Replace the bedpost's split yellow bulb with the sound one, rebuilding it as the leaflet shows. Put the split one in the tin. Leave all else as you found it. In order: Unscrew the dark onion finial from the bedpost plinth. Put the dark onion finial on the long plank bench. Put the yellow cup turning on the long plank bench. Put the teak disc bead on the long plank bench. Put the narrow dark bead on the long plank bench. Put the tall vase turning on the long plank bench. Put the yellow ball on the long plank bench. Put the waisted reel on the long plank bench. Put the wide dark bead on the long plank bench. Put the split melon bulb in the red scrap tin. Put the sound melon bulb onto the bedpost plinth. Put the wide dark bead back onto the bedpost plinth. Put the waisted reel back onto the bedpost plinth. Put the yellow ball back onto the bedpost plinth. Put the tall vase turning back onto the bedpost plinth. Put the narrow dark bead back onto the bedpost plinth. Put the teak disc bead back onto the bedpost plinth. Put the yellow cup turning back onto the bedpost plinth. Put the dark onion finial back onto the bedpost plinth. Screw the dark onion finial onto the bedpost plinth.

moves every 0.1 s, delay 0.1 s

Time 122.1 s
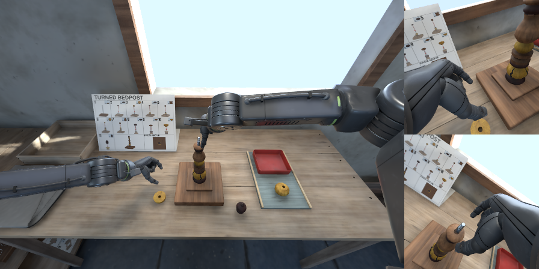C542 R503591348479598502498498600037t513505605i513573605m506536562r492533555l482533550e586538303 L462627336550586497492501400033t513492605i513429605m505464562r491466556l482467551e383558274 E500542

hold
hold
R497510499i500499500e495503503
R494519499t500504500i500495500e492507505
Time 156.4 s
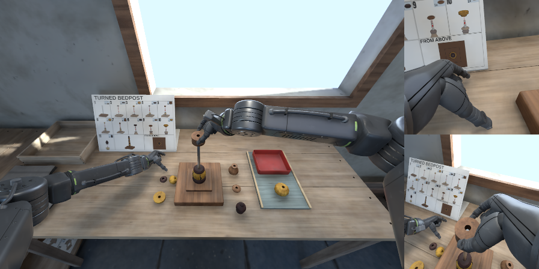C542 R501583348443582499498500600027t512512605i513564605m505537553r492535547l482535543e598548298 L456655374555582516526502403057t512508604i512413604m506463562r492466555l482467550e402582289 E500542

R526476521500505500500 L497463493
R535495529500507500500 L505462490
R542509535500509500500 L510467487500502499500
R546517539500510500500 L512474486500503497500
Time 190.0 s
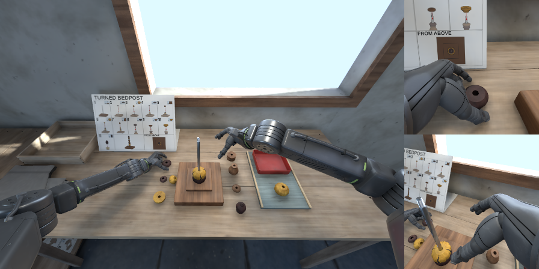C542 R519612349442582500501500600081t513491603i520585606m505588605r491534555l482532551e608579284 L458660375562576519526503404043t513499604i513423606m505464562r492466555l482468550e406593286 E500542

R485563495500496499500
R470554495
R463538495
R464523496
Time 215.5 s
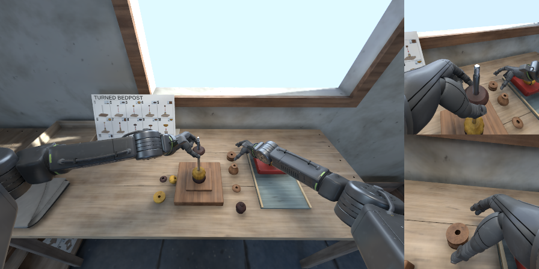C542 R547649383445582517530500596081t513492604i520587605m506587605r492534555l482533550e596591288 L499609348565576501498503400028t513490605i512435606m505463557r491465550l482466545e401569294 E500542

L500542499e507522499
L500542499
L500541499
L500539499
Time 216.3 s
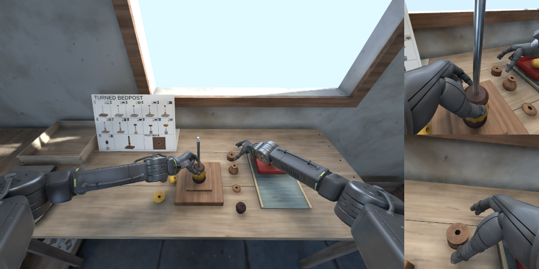C542 R547649383445582517530500596081t513492604i520587605m506587605r492534555l482533550e596591288 L499632348565576501498503400028t513490605i513436605m505463557r491465551l482466546e404582291 E500542

Lt501493499i501505499
Lt501492499i501506499
L500500499t501491499i501507499m500500499r500500499l500499499
Lt500490499i500508499m500500498r500499498
Lt500489499i500509499l500499498
Ri499500500m499494500 Lm500500498r500499498
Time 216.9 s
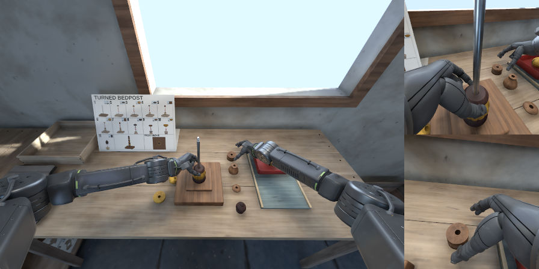C542 R547649383445582517530500596081t513492604i520587605m506587605r492534555l482533550e596591288 L499633348565576501498503400027t513489605i512436605m505463555r491464549l482465544e405583291 E500542

Rt500499500i496501499m498475495 Lm500500498
Rt500498500i494502499m499456477 Ll500500499
Ri494503499m500460463
Rm502477468
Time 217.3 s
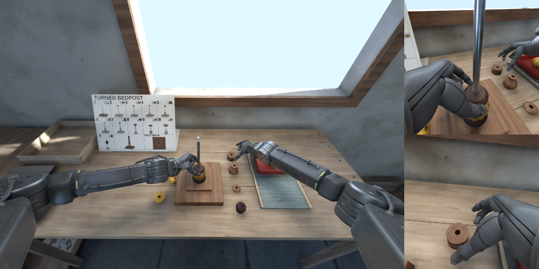C542 R547649383445582517530500596063t513490603i514589604m504544584r492534555l482533550e596591289 L499633348565576501498503400027t513489605i512436605m505463553r491464548l482465543e405583291 E500542

Rt500499500m501493482
hold
Rm500499495
R498501499t500503501i500497501 Lt500492499i501507499r500500499
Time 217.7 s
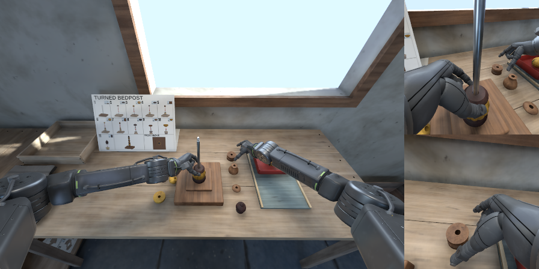C542 R547649383445582517530500596060t513489603i513588604m505537565r492534555l482533550e596591289 L499633348565576501498503400027t513489605i512436605m505463553r491464548l482465543e405583291 E500542

R492508501t500508501i500492501 Lt500497500i500502500
R485516504t500512501i500488501m500500499 L500499499t500501500i500499500r500500501
R485520504t500512501i500490500 Lt500501500i500499500r500500501
R489518502t500511500 Lt500502500i500498500
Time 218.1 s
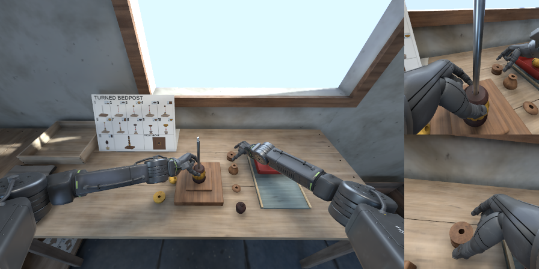C542 R544655385445582517529500596040t513502605i513574606m505536562r492534555l482533550e591593290 L499633348565576501498503400030t513491605i512434605m505463553r492464548l482465543e405583291 E500542

R494511500t500511500i500494499 Lt500502500i500498500
Rt500510500i500490500 Lt500506500i500493500m500500501r500500501l500500501
Rt500510500i500489500 Lt500510500i500488500m500501505l501502502
Rt500509500i500489500 Lt499513500i500485500m500501506r500503503l501502504
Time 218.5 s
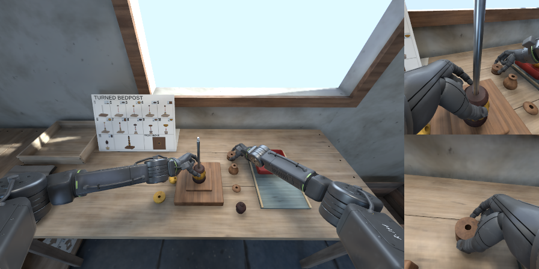C542 R542657385445582517529500596027t513512605i513566606m505536562r492534555l482533550e589595290 L499633348565576501498503400042t513499605i512424605m505463556r492464549l482466544e405583291 E500542

Rt500501499i500498499 Lt499509500m500501506r500502504l500501503
Rt500506499i500493499m500500498r500500499l501500499 Lm500500504r500501502l500500502
Rt500512498i501488498m500500497r500500497l501500498 Lm500500503r500500502l500500501
Rt501513498 Lr500500502l500500501
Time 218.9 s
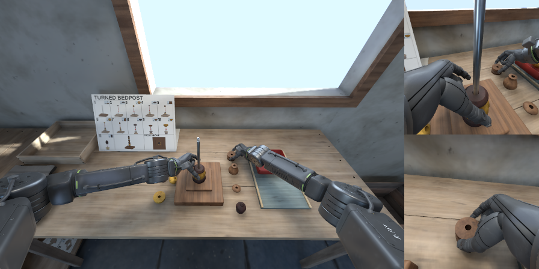C542 R542657385445582517530500596026t513512604i512565605m505536560r492534553l482533548e589595290 L499633348565576501498503400053t512505605i512416605m505464562r492466553l482467547e405583291 E500542

Rt501515498i502485498m500500497l501500498 Ll500500501
Rr500500498l501500498 Lr500500502l501500501
Rm500500497r500500498 Ll501500501
Ri501486497r500500498l500500498 Lr500500502l500500501
Lr500500501l500500502
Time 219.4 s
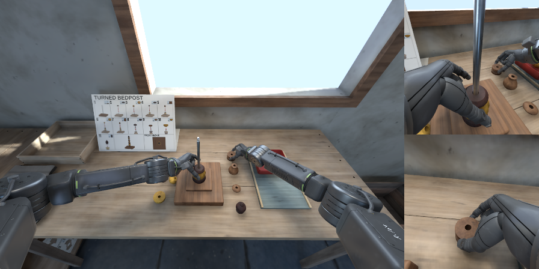C542 R542657385445582517530500596026t513512605i513565606m505537557r492534551l483533546e589595290 L499633348565576501498503400053t512505605i512416605m505464562r492466555l482467548e405583291 E500542

Rm500500498r500500498l500500498
hold
hold
R499490499m500501498r499501499l500501499 L495494499t500496500i500505500
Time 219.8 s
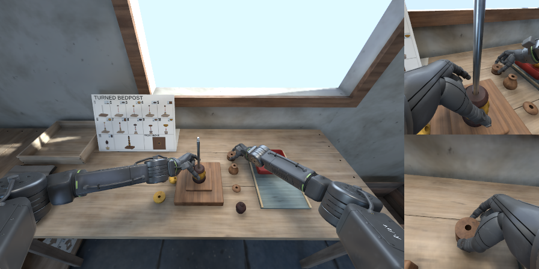C542 R542657385445582517530500596026t513512605i513564605m505537555r492534549l483533544e589595290 L499633348565576501498503400052t512505605i512417605m505464562r492466555l482467550e405583291 E500542

R499480499 L490489499t500491500
R500462498 L482484499500500501500i500505500
R499448496e521480500 L475484500500500503500t500498499i500505500e484477496
R497437492r500501499l500501499e524476499 L476489500499499508500t501500500i500501500
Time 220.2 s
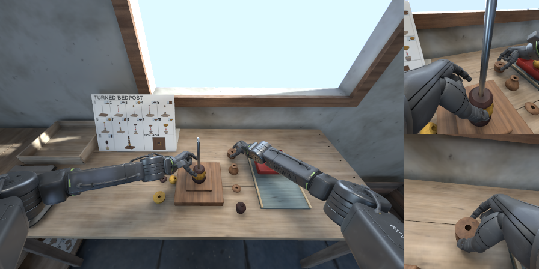C542 R542644384445582517530500595026t513512605i513564605m505538553r491534548l482534544e593591290 L493628348564577501498503400041t512498605i512424605m505464562r492466555l482467550e401579290 E500542

R494434487e524475498 L479496501498498514500t500496500i500505500l500500499
R491435480500496500500e524475495 L480502502498498518500t500498500i500501500l501500500
R487437474500492500500e523475494 L480506502498498520500t500497500i500504500
R484440468500490500500e521475494 L479508502498498520500t500501500i500499500
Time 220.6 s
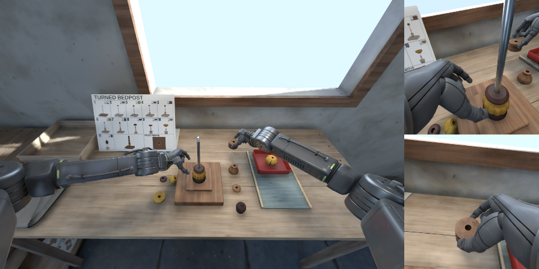C542 R540626380445582516527500596026t513512605i513564605m505538553r492535547l482535543e601583288 L487629349550587500499501400038t513495605i512426605m505464562r492466555l483467550e400572291 E500542

R482442463500489500500 L479508502498498520500
R481444461500489500500 L481507502498498520500t500501500
R480444460500489500500 L484508502498497521500
R480445461499488500500 L487507502498497521500
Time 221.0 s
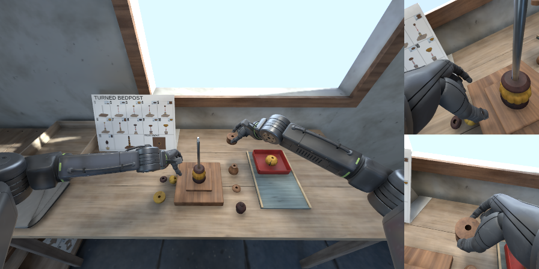C542 R534607368444582510516499599026t513512605i513564605m505538553r492535547l482535543e608576286 L480633350529596500502499400039t513496605i512425605m505464562r492466555l483467550e402568294 E500542

R479445461499486501500 L488508501498497520500
R476446462499486501500 L488510502498498518500
R472448462500488500500e499479507 L486516502498499515500
R464453465500491500500e491481514 L483527502499499510500
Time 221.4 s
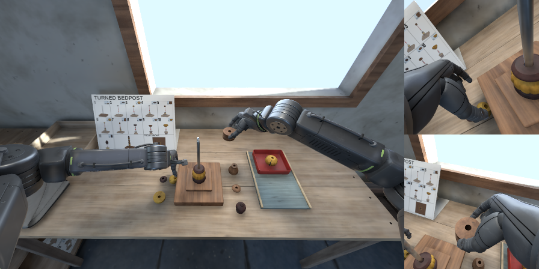C542 R526589356443582502502499600026t513512605i513564605m505538553r492535547l482535543e610569286 L475637351508600498505497400039t513496605i512425605m505464562r492466555l483467550e406567298 E500542

R457460470e484482520 L482536501
R459473478e478490522 L486535500
R466484487e480493519 L491528500
R479493493e486499512 L497517500
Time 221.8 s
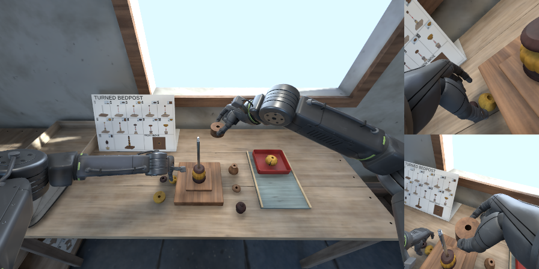C542 R514579348443582499498500600026t513512605i513564605m505538553r492535547l482535543e605565292 L470647351504600497506497400039t513496605i512425605m505464562r492466555l483467550e408572297 E500542

Re493499506
hold
hold
hold
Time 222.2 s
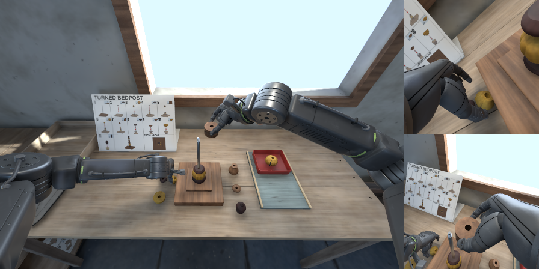C542 R511579347443582499497500600026t513512605i513564605m505538553r492535547l482535543e603564293 L470650351504600498506497400039t513496605i512425605m505464562r492466555l483467550e408573297 E500542

hold
R488500499
R477501499
R470503499
R471505499 L499499499
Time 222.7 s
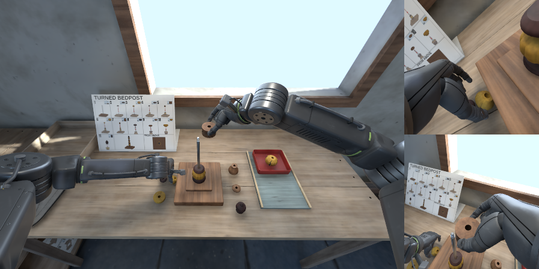C542 R507579347443582499497500600026t513512605i513564605m505538553r492535547l482535543e599565297 L470650351504600498506497400039t513496605i512425605m505464562r492466555l483467550e408573297 E500542

R480507498
R489509498
R497509498
R500510499
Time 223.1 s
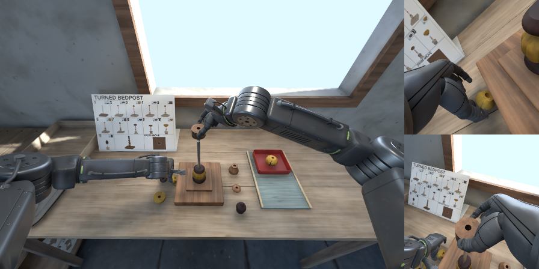C542 R500582347443582499497500600026t513512605i513564605m505538553r492535547l482535543e595567299 L470650351504600498506497400039t513496605i512425605m505464562r492466555l483467550e408573297 E500542

R500511499
R500513499
R500516499
R500518498
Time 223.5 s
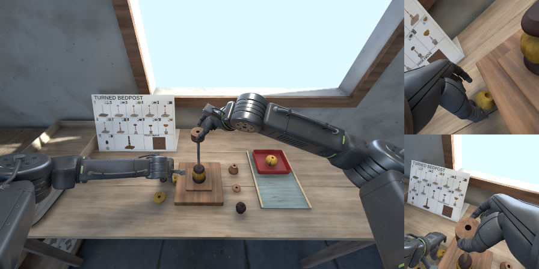C542 R500585347443582499497500600026t513512605i513564605m505538553r492535547l482535543e595569298 L470650351504600498506497400039t513496605i512425605m505464562r492466555l483467550e408573297 E500542

R500522499
R500527499
R500538499e502517494
R500548499
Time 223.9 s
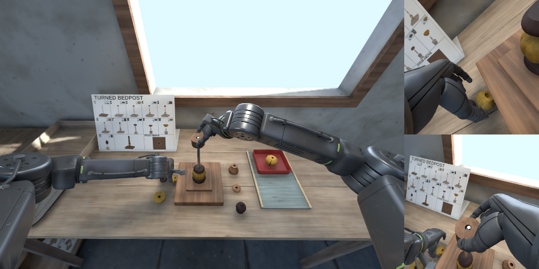C542 R500595347443582499497500600026t513512605i512564605m505538553r492535547l482535543e596574297 L470650351504600498506497400039t513496605i512425605m505464562r492466555l483467550e408573297 E500542

R500555499
R500558499
R500557498
R500553498e496524491
